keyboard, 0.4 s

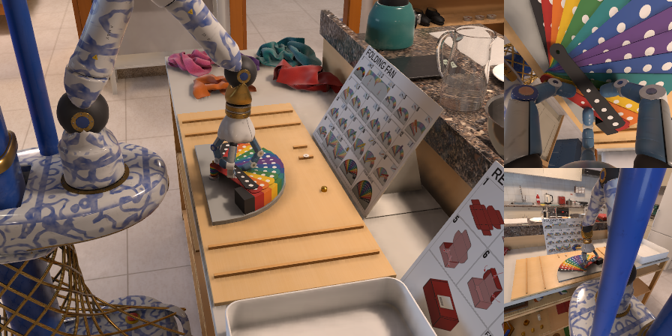R -56 713 1145, -9 99 -10, 79 1 -62, 39, tips 0 -28 132, 24 14 132, -24 14 133. Base. Camera 1573, -1 52 85, 100 2 0

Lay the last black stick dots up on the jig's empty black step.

> x7 thumb 0 4 0 index -4 -2 0 middle 4 -2 0
